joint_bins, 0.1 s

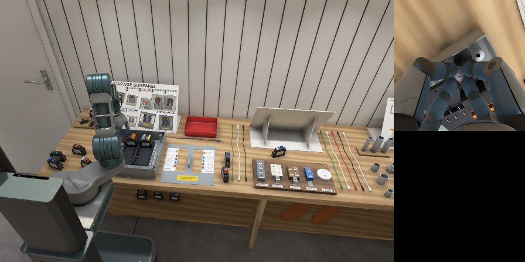R joints 37 -53 23 119 0 39 93, 518 0 873, 0 0 -100, 24 -97 0, 15, tips 0 -17 158, 18 0 158, 0 17 158, -17 0 158. Torso joints 596. Base. Camera -621 -589 1939, 76 9 -65, 13 -99 1

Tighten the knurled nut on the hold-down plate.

123 135 126 131 128 127 169 21 128 128 128 128 128 128 128 128 128 128 128 128 128 128 128 128
